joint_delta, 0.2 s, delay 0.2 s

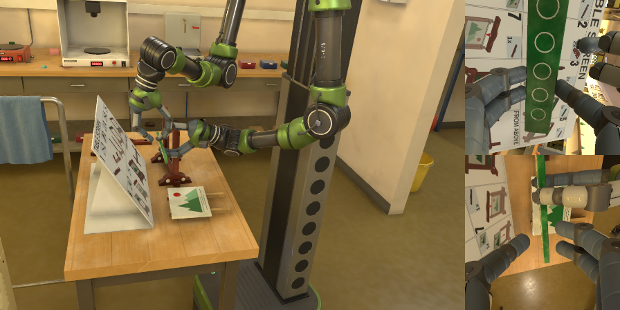R joints -37 13 102 -15 -96 -142, 446 52 242, -28 3 -96, -96 8 28, 26, tips 0 -22 146, 12 21 147, -12 21 146. L joints -60 -19 84 -130 -73 -52, 421 15 193, 97 -9 -24, 24 -4 97, 24, tips 0 19 144, 12 -22 146, -12 -21 146. Torso joints 780. Base. Camera 704 1096 721, -39 -81 -45, -91 40 8

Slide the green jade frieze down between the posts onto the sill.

R479468498472540539489t500508497i500493498m500494499 L500500501500500499485t500475488i500523491m500524490 B500500500
